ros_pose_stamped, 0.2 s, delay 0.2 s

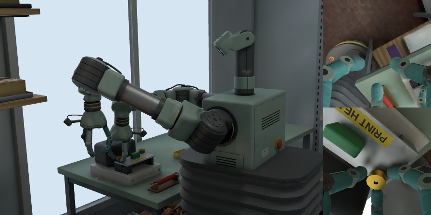R 572 9 104, 19 -9 -98, -1 100 -9, 33, tips 0 -24 146, 21 12 146, -21 12 147. L 506 213 197, 0 0 -100, 99 -10 0, 42, tips 0 29 147, 25 -14 147, -25 -14 147. Base. Camera -576 1279 658, 58 -79 -20, -81 -59 -3
right_pose: {position: {x: 0.5719, y: 0.0086, z: 0.1042}, orientation: {x: -0.010, y: 0.995, z: -0.045, w: 0.093}}
right_gripper: {position: 0.0325}
right_thumb: {thumb_x: 0.0000, thumb_y: -0.0245, thumb_z: 0.1462}
right_index: {index_x: 0.0210, index_y: 0.0122, index_z: 0.1465}
right_middle: {middle_x: -0.0209, middle_y: 0.0119, middle_z: 0.1466}
left_pose: {position: {x: 0.5057, y: 0.2134, z: 0.1966}, orientation: {x: 0.742, y: 0.670, z: -0.001, w: 0.002}}
left_gripper: {position: 0.0415}
left_thumb: {thumb_x: 0.0000, thumb_y: 0.0289, thumb_z: 0.1467}
left_index: {index_x: 0.0248, index_y: -0.0142, index_z: 0.1469}
left_middle: {middle_x: -0.0249, middle_y: -0.0145, middle_z: 0.1468}
base: {forward: 0.0000, left: 0.0000, turn_left: 0.000}

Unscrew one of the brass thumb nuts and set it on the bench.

right_pose: {position: {x: 0.5726, y: 0.0088, z: 0.1039}, orientation: {x: -0.010, y: 0.995, z: -0.045, w: 0.093}}
right_gripper: {position: 0.0200}
right_thumb: {thumb_x: 0.0000, thumb_y: -0.0185, thumb_z: 0.1444}
right_index: {index_x: 0.0131, index_y: 0.0076, index_z: 0.1436}
right_middle: {middle_x: -0.0120, middle_y: 0.0075, middle_z: 0.1438}
left_pose: {position: {x: 0.5057, y: 0.2135, z: 0.1964}, orientation: {x: 0.742, y: 0.670, z: -0.001, w: 0.002}}
left_gripper: {position: 0.0420}
left_thumb: {thumb_x: 0.0000, thumb_y: 0.0286, thumb_z: 0.1467}
left_index: {index_x: 0.0252, index_y: -0.0143, index_z: 0.1470}
left_middle: {middle_x: -0.0250, middle_y: -0.0141, middle_z: 0.1470}
base: {forward: 0.0000, left: -0.0001, turn_left: 0.000}
